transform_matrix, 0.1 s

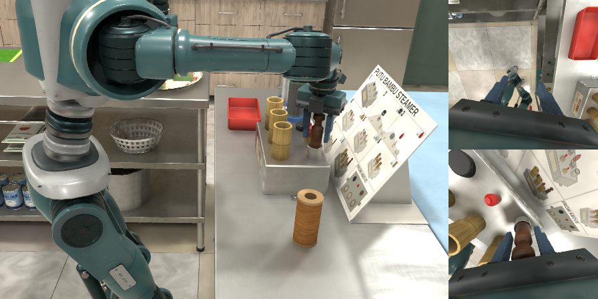R 545 -162 155, 0 -1 -100, 57 -82 1, 44. L 303 330 256, 0 0 -100, 76 -65 0, 61. Base. Camera -168 -1010 676, 41 78 -47, 89 -45 3
right matrix: 0.824 0.566 0.002 0.545 0.566 -0.824 -0.009 -0.162 -0.003 0.008 -1.000 0.155; gripper: 0.044
left matrix: 0.652 0.758 0.003 0.303 0.758 -0.652 0.000 0.330 0.002 0.002 -1.000 0.256; gripper: 0.061
base: 0.000 0.000 0.000

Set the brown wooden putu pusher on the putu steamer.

right matrix: 0.825 0.566 0.004 0.545 0.566 -0.825 -0.008 -0.162 -0.001 0.009 -1.000 0.165
left matrix: 0.652 0.758 0.004 0.303 0.758 -0.652 0.000 0.330 0.002 0.003 -1.000 0.256
